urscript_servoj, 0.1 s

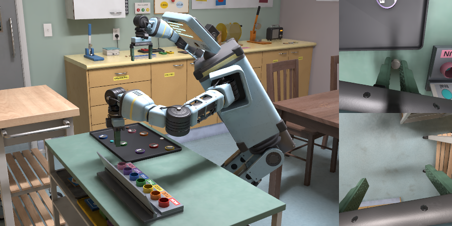R joints 156 49 -97 82 -70 111 -95, 524 -342 335, 1 0 -100, 76 65 1, 110. L joints 103 56 -64 94 80 -101 55, 543 367 80, 1 0 -100, -36 93 0, 17. Torso joints 336. Base. Camera 223 1935 702, 6 -95 -29, -100 -6 0
servoj([2.7200, 0.8584, -1.6877, 1.4366, -1.2217, 1.9417, -1.6495]) # right
rq_move(0) # right
servoj([1.7984, 0.9851, -1.1135, 1.6487, 1.3971, -1.7559, 0.9686]) # left
rq_move(216) # left
set_torso([0.336])
set_base([0.000, 0.000, 0.0000])

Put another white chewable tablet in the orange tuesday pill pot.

servoj([1.7618, 1.1203, -1.0857, 1.6971, 1.4264, -1.7382, 0.8099]) # left
rq_move(225) # left
set_base([0.000, 0.000, 0.0001])
